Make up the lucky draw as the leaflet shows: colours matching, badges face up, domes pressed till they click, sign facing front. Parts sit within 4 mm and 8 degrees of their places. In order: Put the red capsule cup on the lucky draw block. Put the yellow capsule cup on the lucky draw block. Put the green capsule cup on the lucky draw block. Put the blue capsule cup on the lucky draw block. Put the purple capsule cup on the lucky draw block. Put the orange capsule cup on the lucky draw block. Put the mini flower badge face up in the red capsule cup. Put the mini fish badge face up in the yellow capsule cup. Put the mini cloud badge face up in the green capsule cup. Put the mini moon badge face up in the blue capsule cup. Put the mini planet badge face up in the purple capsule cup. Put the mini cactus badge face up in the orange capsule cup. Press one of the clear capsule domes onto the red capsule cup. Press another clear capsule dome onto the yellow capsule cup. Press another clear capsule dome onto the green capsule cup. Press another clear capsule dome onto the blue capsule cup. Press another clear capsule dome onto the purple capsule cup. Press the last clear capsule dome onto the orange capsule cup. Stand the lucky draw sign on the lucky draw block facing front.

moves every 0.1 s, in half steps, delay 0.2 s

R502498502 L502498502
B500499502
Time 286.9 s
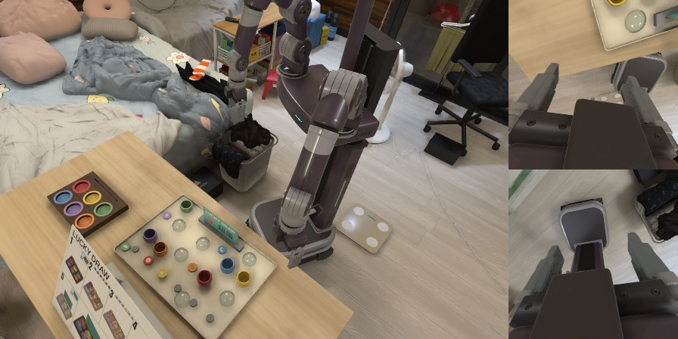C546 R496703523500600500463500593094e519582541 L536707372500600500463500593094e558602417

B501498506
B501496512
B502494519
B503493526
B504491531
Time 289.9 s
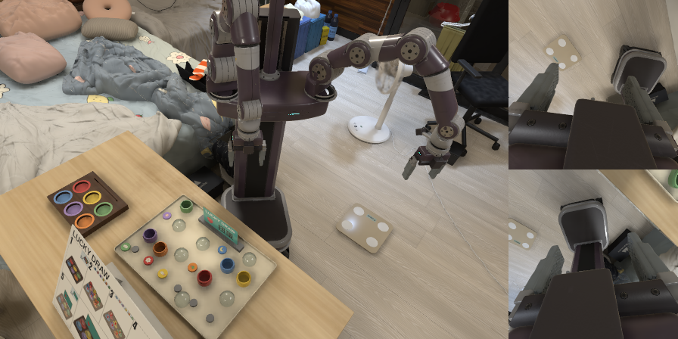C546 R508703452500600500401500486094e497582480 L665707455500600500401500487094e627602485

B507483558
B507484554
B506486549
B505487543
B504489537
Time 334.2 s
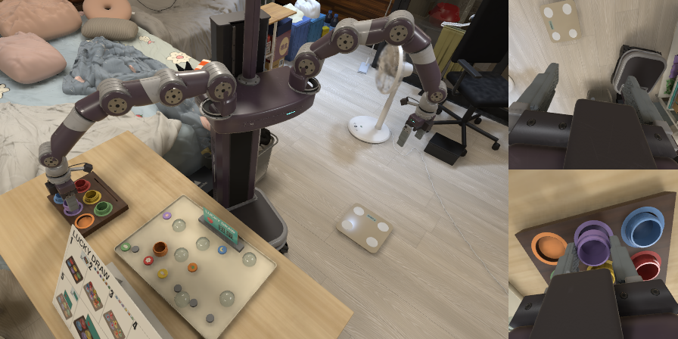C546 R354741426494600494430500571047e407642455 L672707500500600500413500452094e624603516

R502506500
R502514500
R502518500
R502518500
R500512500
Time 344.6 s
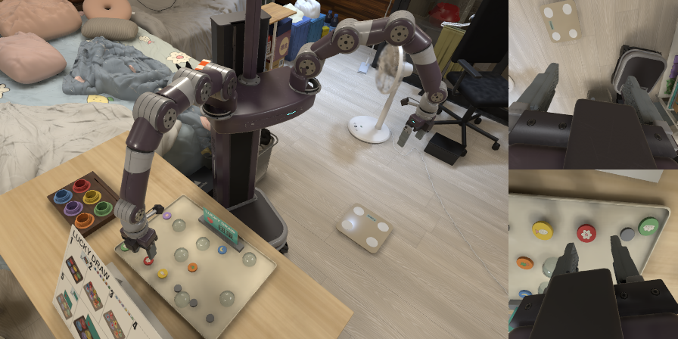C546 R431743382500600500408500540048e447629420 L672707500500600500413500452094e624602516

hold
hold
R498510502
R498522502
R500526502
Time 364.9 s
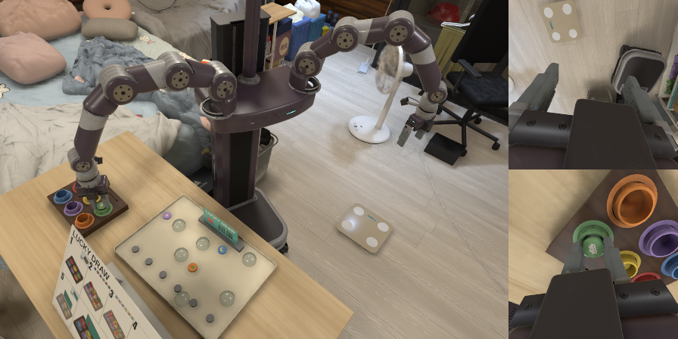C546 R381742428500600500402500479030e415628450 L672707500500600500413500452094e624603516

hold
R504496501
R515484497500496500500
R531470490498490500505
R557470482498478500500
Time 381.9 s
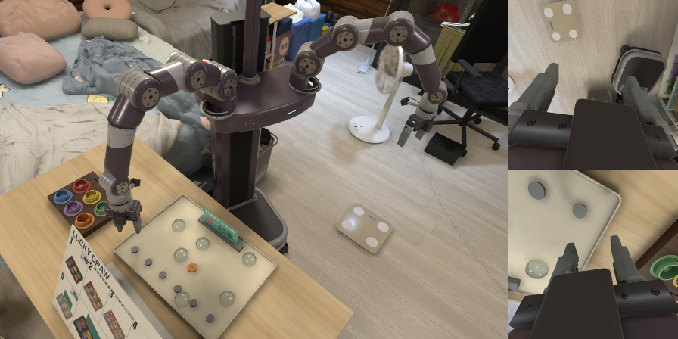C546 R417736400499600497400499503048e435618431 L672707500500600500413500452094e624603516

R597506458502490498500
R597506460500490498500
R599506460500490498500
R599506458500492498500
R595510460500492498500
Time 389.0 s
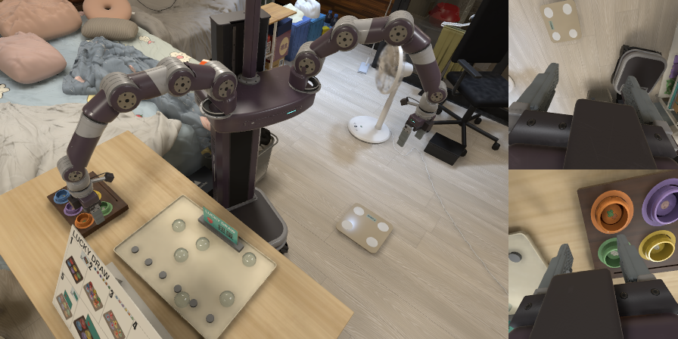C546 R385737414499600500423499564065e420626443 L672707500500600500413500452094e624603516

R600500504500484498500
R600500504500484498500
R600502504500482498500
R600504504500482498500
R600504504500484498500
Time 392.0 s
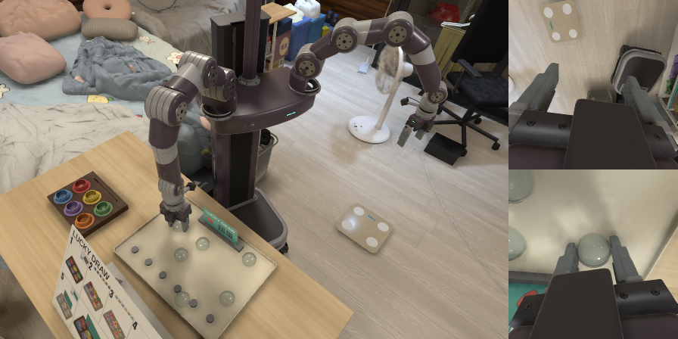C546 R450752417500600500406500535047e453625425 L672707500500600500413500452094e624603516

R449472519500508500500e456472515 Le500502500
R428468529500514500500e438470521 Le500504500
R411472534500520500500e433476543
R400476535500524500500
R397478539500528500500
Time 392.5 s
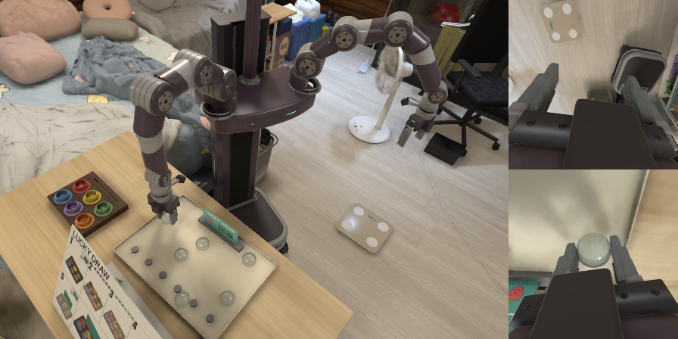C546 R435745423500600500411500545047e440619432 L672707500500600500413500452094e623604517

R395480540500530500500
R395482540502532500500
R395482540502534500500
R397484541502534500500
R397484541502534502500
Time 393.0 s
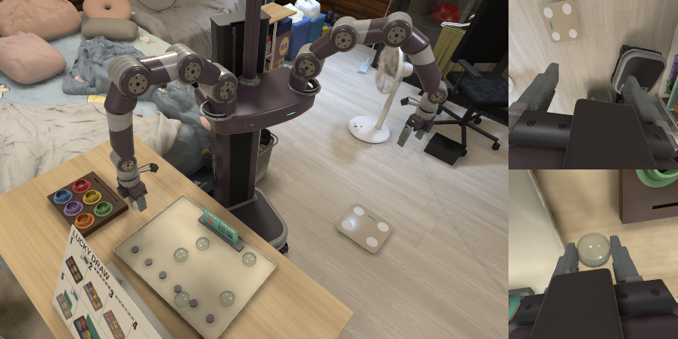C546 R409741431500600500425501566047e426617444 L672707500500600500413500452094e623604517

R395486540500534502500
R394488542500534502500
R396490543502532502500
R397490541502530500500
R397492539502528500500
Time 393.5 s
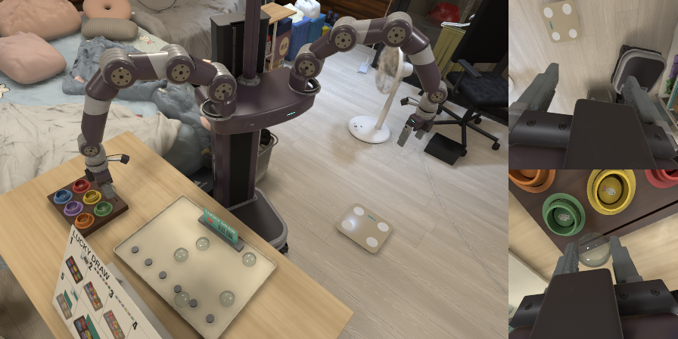C546 R381737442500600499450501587047e414620458 L672707500500600500413500452094e623604517

R399496539500524502500
R413502534500518502500
R435512525502512502500
R462514514502506502500
R485508505
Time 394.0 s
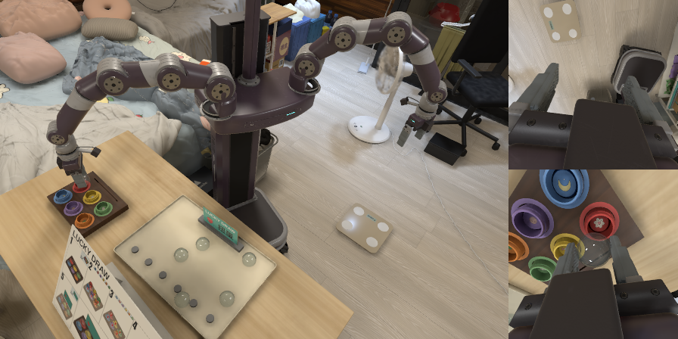C546 R354738452501600500471500596047e404636468 L672707500500600500413500452094e623604517

R498500502500502502500
hold
hold
hold
R500506500
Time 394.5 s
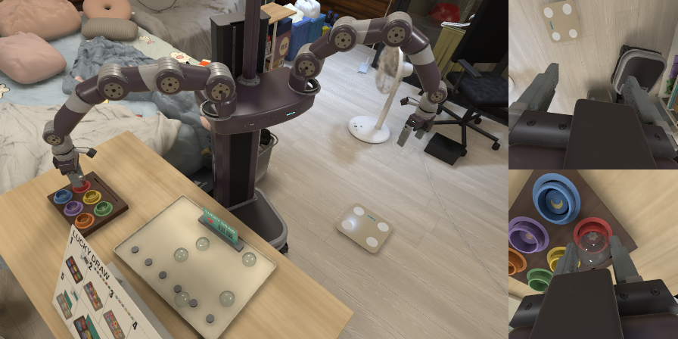C546 R352739453500600500472500596047e404638469 L672707500500600500413500452094e623604517

R500512498
R502514498
R502514500
R500514502
R500516502
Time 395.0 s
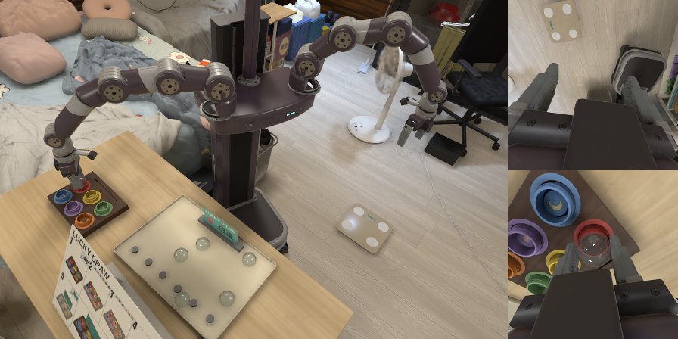C546 R352742452500600500472500596047e403641468 L672707500500600500413500452094e623604517

R502522500
R502524500
R502526500
R502522500
R502512500
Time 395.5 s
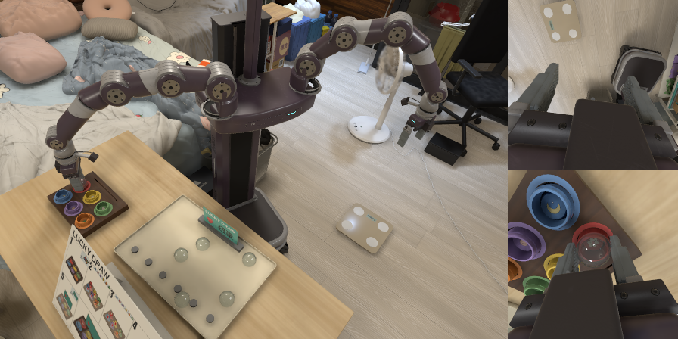C546 R352744452499600500472500596047e403644468 L673707501500600500413500452094e623604517

R502502500
R502494500
R502488500
hold
hold
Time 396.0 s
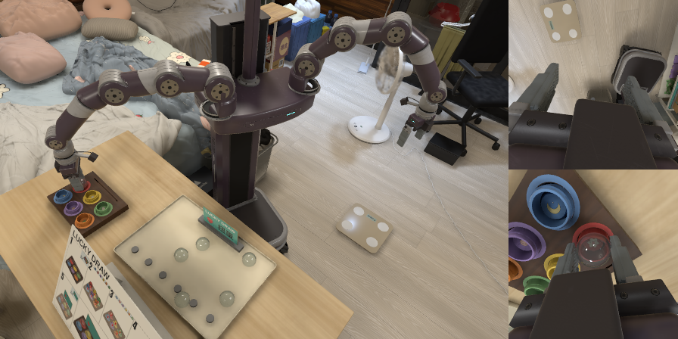C546 R352743452500600500472500596047e403642468 L672707500500600500413500452094e623604517

hold
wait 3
R504498501
hold
hold
R502502500
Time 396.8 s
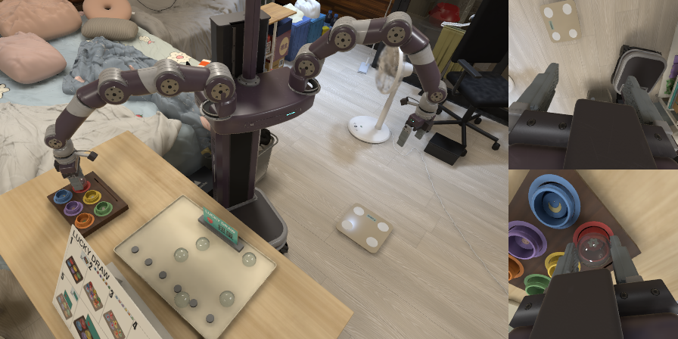C546 R352742452499600500472500596047e403641468 L672707500500600500413500452094e623604517

R502504500500500500513
hold
hold
hold
R500494500
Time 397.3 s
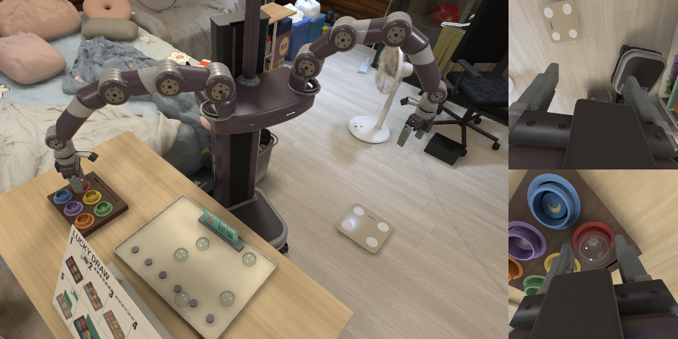C546 R352743452500600500472500596060e403642468 L672707500500600500413500452094e623604517

R500462500
R504434499
R523442489500496500500
R545470473500492498505
R564488459500486498500
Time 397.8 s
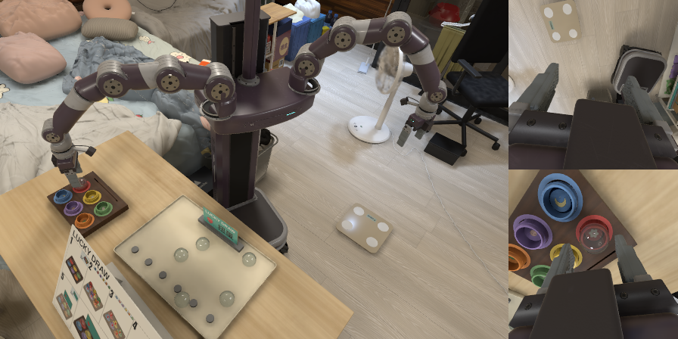C546 R354733451499600500471500596060e405632468 L672707500500600500413500452094e623604517

R581496450500482500500
R588498446500480500500
R590500446500476498500
R590500446500474498500
R588502446498472498500
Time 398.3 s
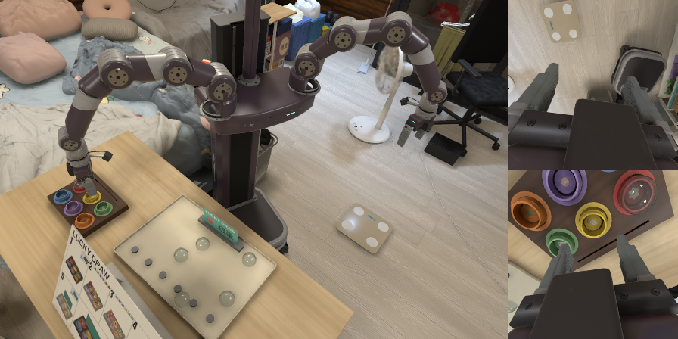C546 R375732438499600500455499589065e414620458 L672707500500600500413500452094e623604517

R588502446498472498500
R588502446500470498500
R588502446500468500500
R588504446498468500500
R588506446498470498500
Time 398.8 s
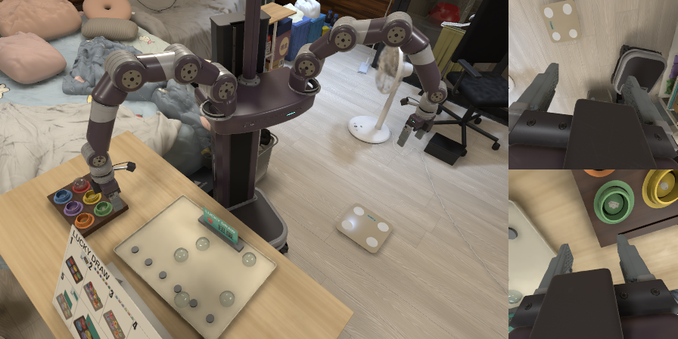C546 R399733423499600501432499573065e425615445 L672707500500600500413500452094e623604517

R588508446500470498500
R588508446498468498500e548498449 Le500502500
R588508446498470498500
R586508445498472500500
R588510446498472500500
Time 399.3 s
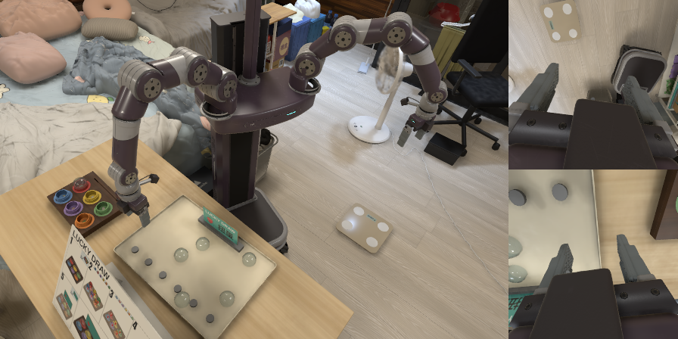C546 R423735408500600501414499551065e439614432 L672707500500600500413500452094e623604517

R590510446498474498500
R587510448498476498500
R585512449498480498500
R579514450498482498500
R562520460500486500500
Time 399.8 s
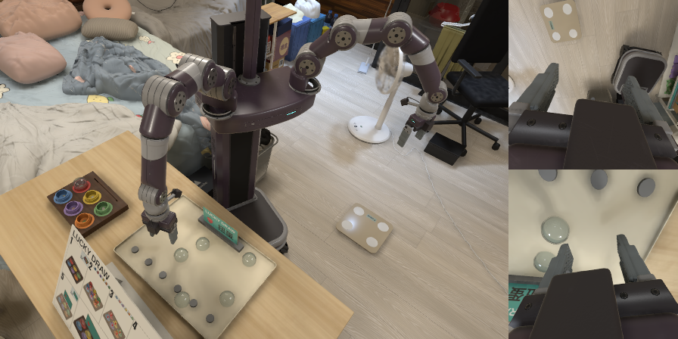C546 R447738394500600500405500530065e456618422 L672707500500600500413500452094e623604517

R541522474498492500500
R519514488
R505504497
R500500500
hold
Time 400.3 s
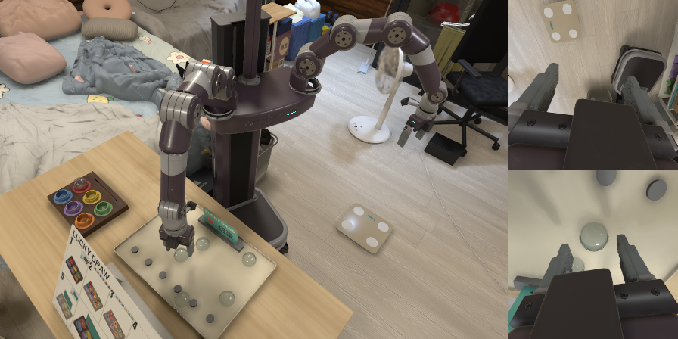C546 R457743388500600500403500523065e463622418 L672707500500600500413500452094e623604517

hold
hold
R498498502
hold
R498498502
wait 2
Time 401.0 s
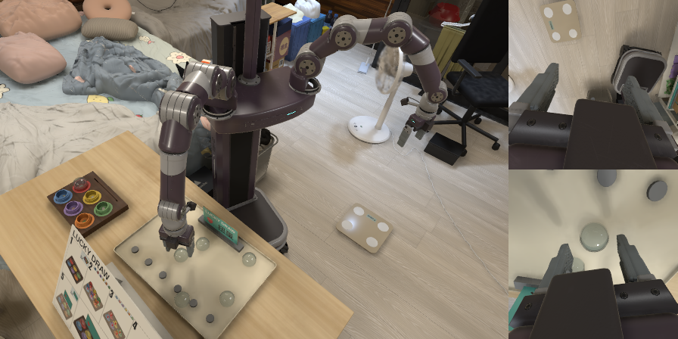C546 R457743388500600500403500523065e463623418 L672707500500600500413500452094e623604517

R500512502
R499528504
R499536504
R498534502500500500500
R500524502
R500514502
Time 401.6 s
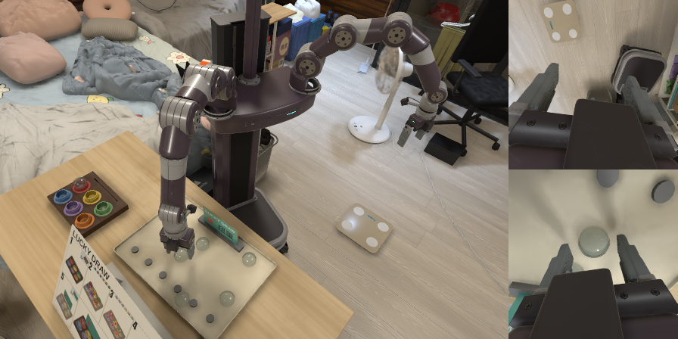C546 R457749388500600500403500523065e462629416 L672707500500600500413500452094e623604517

hold
hold
hold
R500500502500500500460
R500500502500500500460
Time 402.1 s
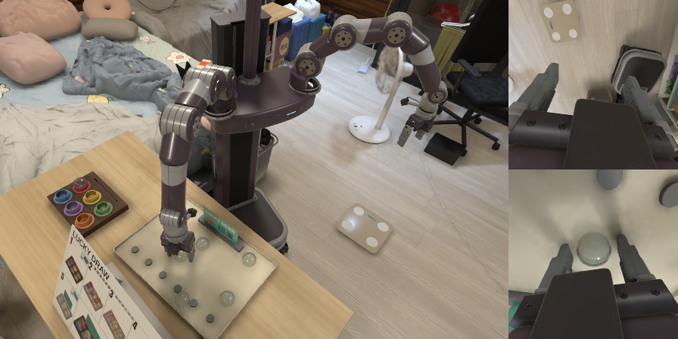C546 R457752388500600500403500523065e462631416 L672707500500600500413500452094e623604517

R500498502500500500460
R498498502500500500490
R488496508500502500490
R469492518500506500490
R448486532500510500500
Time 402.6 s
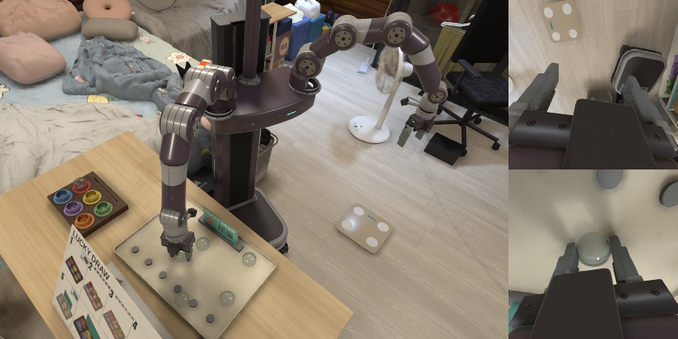C546 R457752388500600500403500524047e462631416 L672707500500600500413500452094e623604517

R429482544500514500500
R415478549500520500500
R408476553500524500500
R406476555502528500500
R405478557502530500500
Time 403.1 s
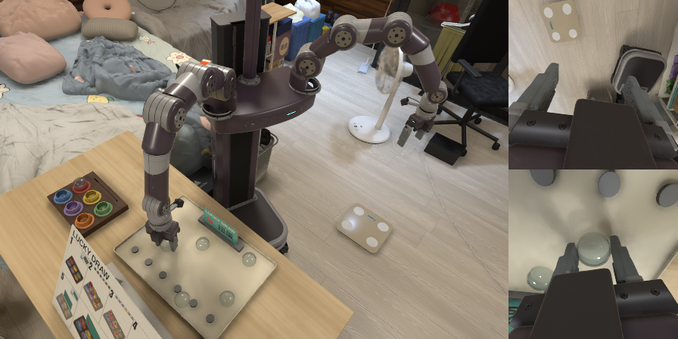C546 R439748398501600500407501537047e447625424 L672707500500600500413500452094e623604517

R405478557502532502500
R405476557502532502500
R406476555502534500500
R405478557502534500500
R405480557500534502500
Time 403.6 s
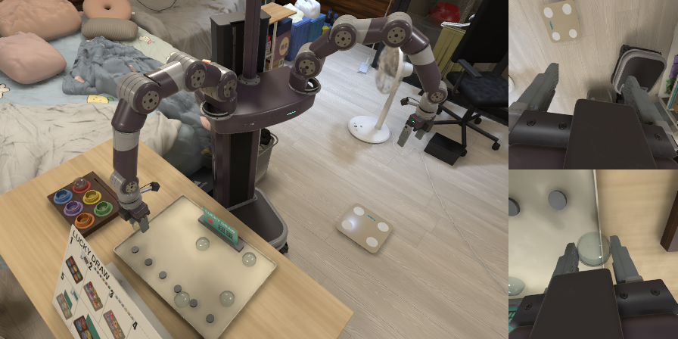C546 R413742413501600500422501562047e430621437 L672707500500600500413500452094e623604517

R404482557500532502500
R405484557502530500500
R404484557502530500500
R405490557502528502500
R406492555502524502500
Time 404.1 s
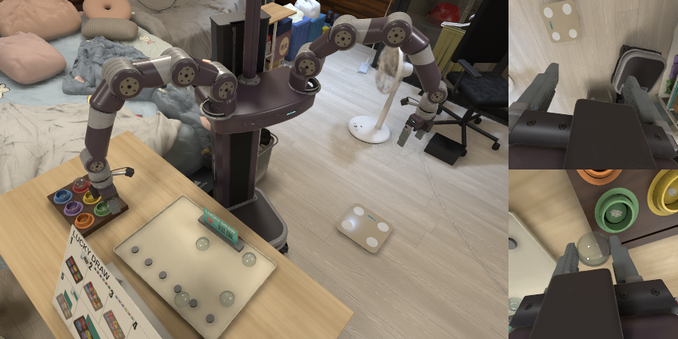C546 R388737428501600500444501583047e417622451 L672707500500600500413500452094e623604517

R420500548500518502500
R441512536500512502500
R465512521
R486506509
R498500502
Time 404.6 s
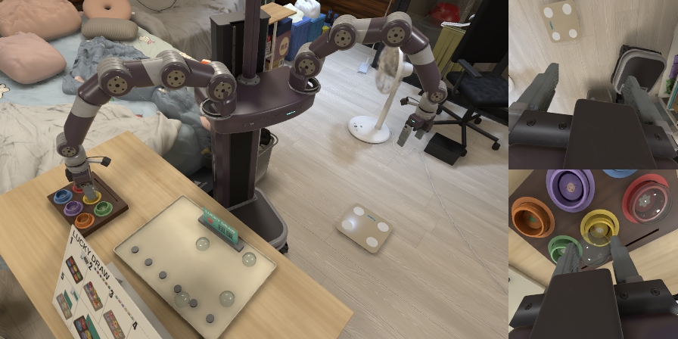C546 R368737439501600500459501591047e409628459 L672707500500600500413500452094e623604517

hold
hold
hold
R500504500
R502512500
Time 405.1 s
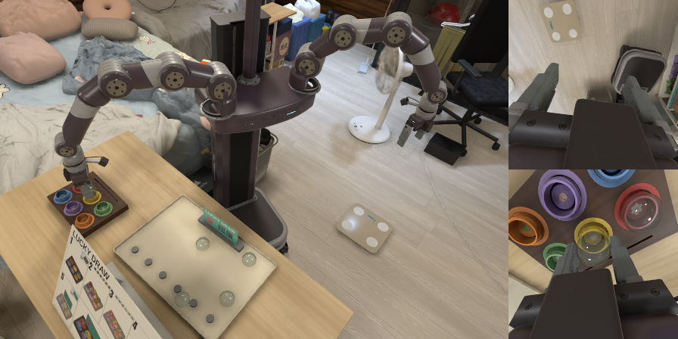C546 R366738440500600500459500591047e409630460 L672707500500600500413500452094e623604517

R502514500
R502514500
R500516500
R500518502
R500520502
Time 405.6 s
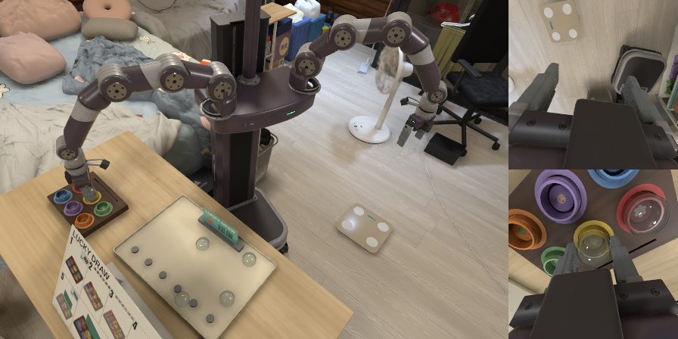C546 R366743440500600500459500591047e408633459 L672707500500600500413500452094e623604517

R502526502
hold
hold
R502514500
R502504500
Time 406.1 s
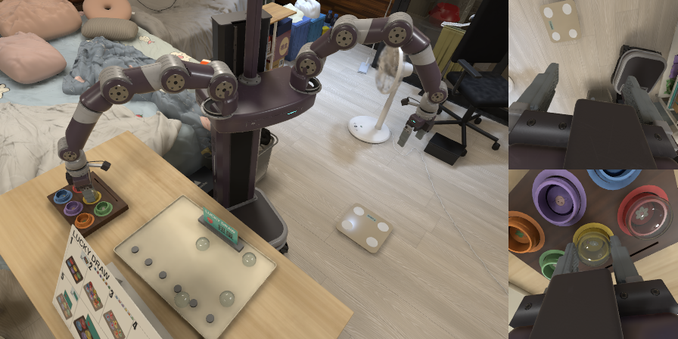C546 R366743440499600499459500591047e408635459 L673707501500600500413500452094e623604517

R502496500
R502490502
R502490502
hold
R502496500
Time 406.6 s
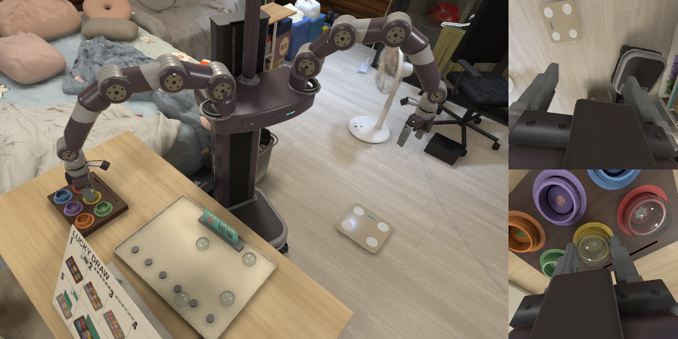C546 R366742440500600500459500591047e408633459 L672707500500600500413500452094e623604517

hold
hold
hold
R500502502
R500506502500500500513
hold
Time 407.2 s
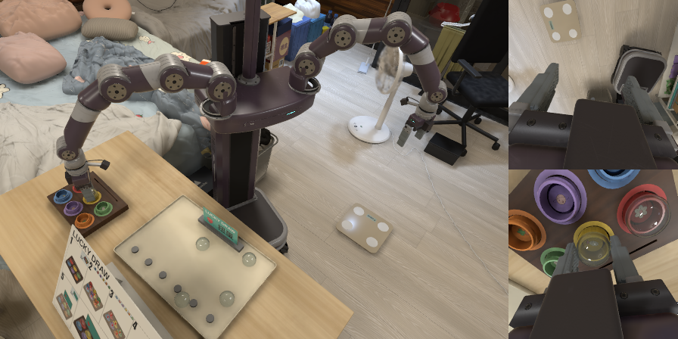C546 R366742440500600500459500591047e408633459 L672707500500600500413500452094e623604517

R500500500
hold
R502492500
R502462502
R504434501
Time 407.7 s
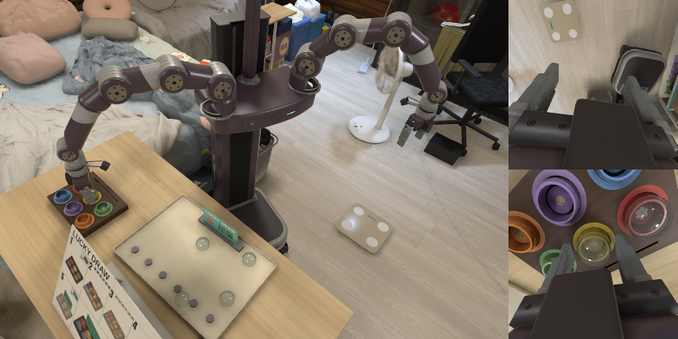C546 R366743440500600500459500591060e408634459 L672707500500600500413500452094e623604517

R524444493500496500500
R551470483500492500505
R576490472500486498500
R592498465500480498500
R598500462500476498500
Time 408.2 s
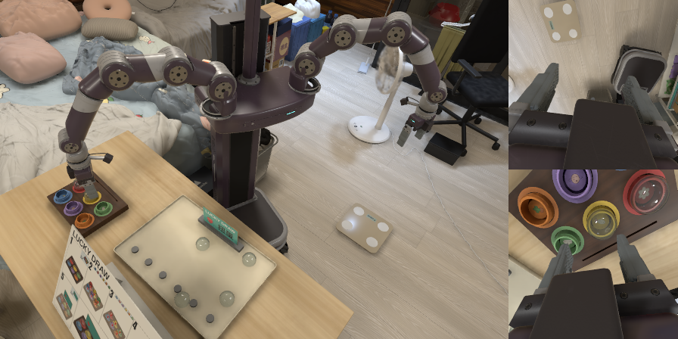C546 R376732436500600500454500589065e414620457 L672707500500600500413500452094e623604517

R600502463500472500500
R600502463500468500500
R600502463500468498500
R600504463500466498500
R600506463500464498500
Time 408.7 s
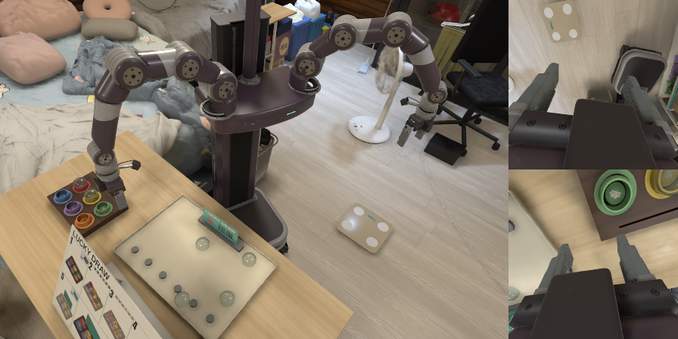C546 R403733426499600500432499573065e426613446 L672707500500600500413500452094e623604517

R600506463498464498500
R600506463498464498500
R598508462500464498500
R598510462500466498500
R598510462498466498500
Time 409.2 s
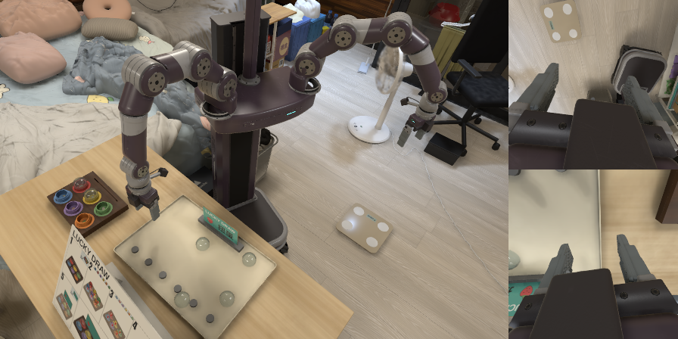C546 R431735415499600501411499546065e442611434 L672707500500600500413500452094e623604517

R600510463498468498500
R600510465498470498500
R598510462498472498500
R596514462498474498500
R592518465500480498500
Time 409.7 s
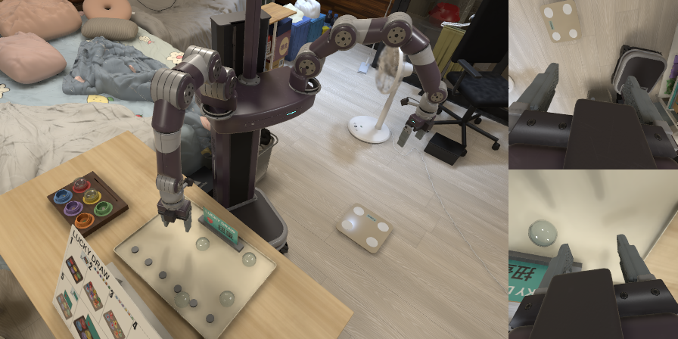C546 R458738405499600500402499518065e462613424 L672707500500600500413500452094e623604517

R571522475500486498500
R547524484498492498500
R523514491498496500500
R507504497
hold
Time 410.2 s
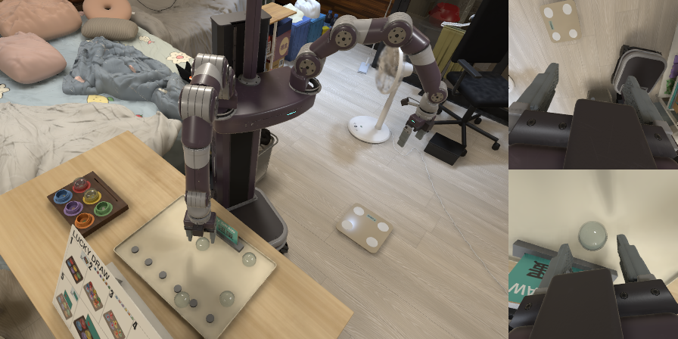C546 R474743399499600501400499506065e475619420 L672707500500600500413500452094e623604517

hold
R495508503
R493518503498500498500
R495524503
R498528502
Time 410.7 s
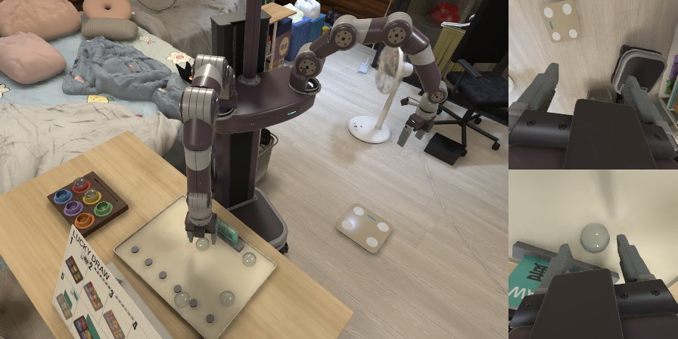C546 R474745399500600500400500506065e474621419 L672707500500600500413500452094e623604517

R498526502
R500520502
R500514502
hold
hold
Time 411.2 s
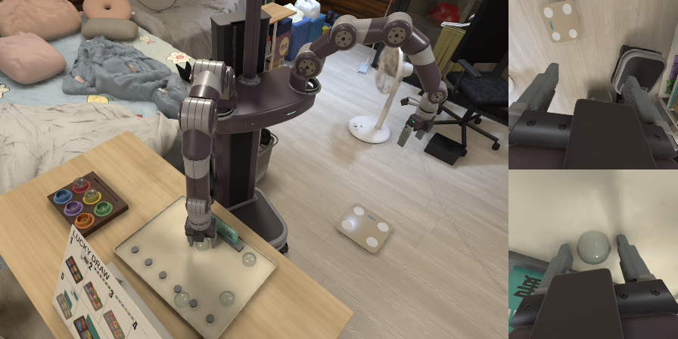C546 R474751400500600500400500506065e474626418 L672707500500600500413500452094e623604517

R498500502500500500460
R500500502500500500460
R500498500500500500460
R500498500500500500490
R495498503500500500490
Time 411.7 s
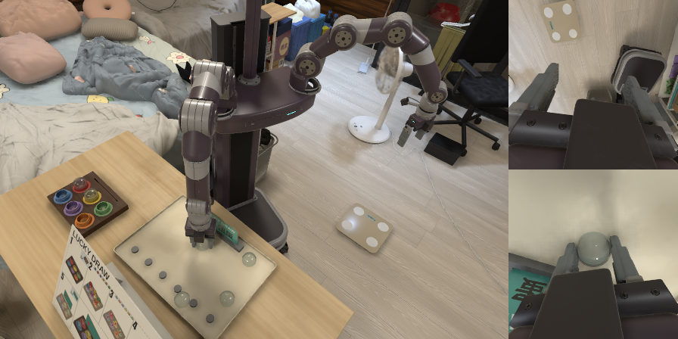C546 R474752399500600500400500506048e474627417 L672707500500600500413500452094e623604517

R477494509500504500490
R456490515500508500500
R434484520500512500500
R419480525500518500500
R410480529500524500500
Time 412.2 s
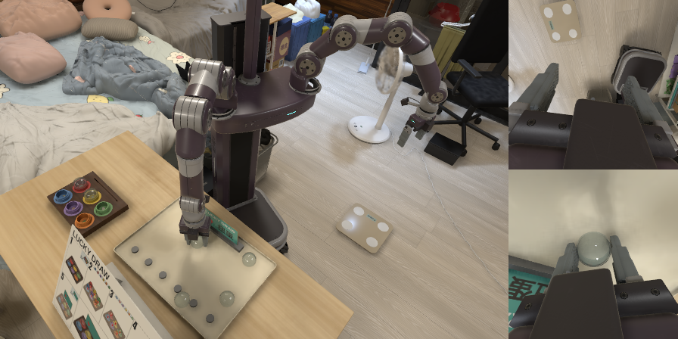C546 R465750402500600500401500512048e467625419 L672707500500600500413500452094e623604517

R405478530500526502500
R403478532502528502500
R403478532502532500500
R403478532502534500500
R401480531502534502500
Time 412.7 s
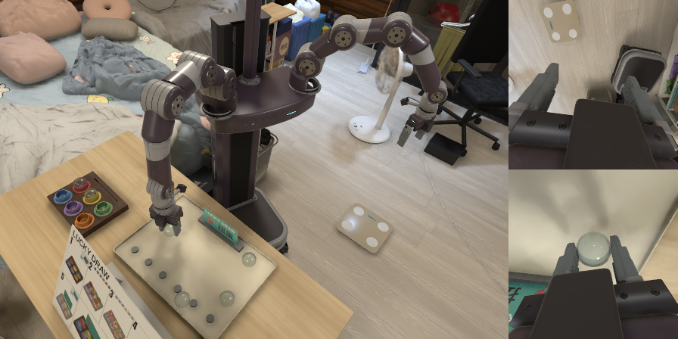C546 R442745409501600500406501534048e451621425 L672707500500600500413500452094e623604517

R401482531500536502500
R403482532500536500500
R403482532502534500500
R402484534502532502500
R401484531502530502500
